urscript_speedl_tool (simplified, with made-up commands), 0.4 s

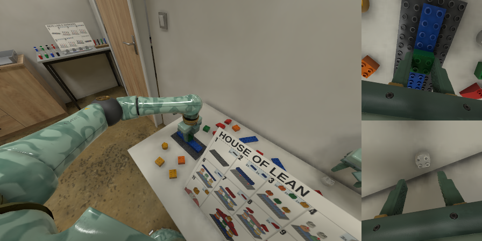R 601 452 162, 22 97 12, -50 0 87, 52. L 42 495 370, 0 100 0, 74 0 67, 31. Base. Camera 1302, 0 71 70, 100 0 0

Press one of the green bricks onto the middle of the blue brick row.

right: speedl(in_tool([0.000, 0.000, 0.000, 0.00, 0.00, 0.00]), a=5)
right: rq_move(135)
left: speedl(in_tool([-0.002, 0.000, 0.021, 0.00, 0.00, 0.00]), a=5)
left: rq_move(206)
set_base([0.000, 0.000, 0.000])
